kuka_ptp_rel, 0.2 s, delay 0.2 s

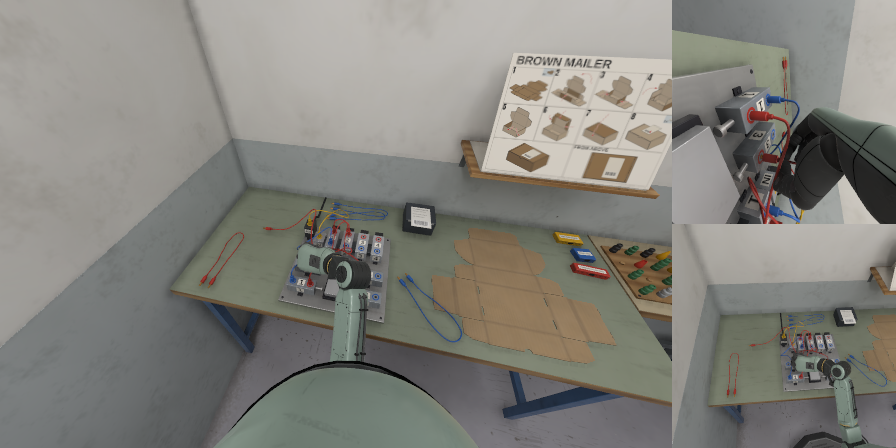R joints -1 2 123 39 -77 -98, 595 134 87, 76 3 -65, 0 100 5, 0, tips 22 46 129, 25 64 131, 8 53 90, -13 49 80. Torso joints 634. Base. Head 7 46. Camera 109 9 755, 69 8 -72, 11 -99 0

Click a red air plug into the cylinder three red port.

PTP_REL {A1 0.03, A2 -0.30, A3 -0.62, A4 0.19, A5 0.71, A6 -0.63}
GRIP(0.5)
SET_thumb({thumb_x -0.4, thumb_y 1.1, thumb_z 0.6})
SET_index({index_x -0.2, index_y -1.2, index_z 0.0})
SET_middle({middle_x 0.0, middle_y 0.1, middle_z -2.1})
SET_ring({ring_x 0.0, ring_y 0.0, ring_z -3.1})
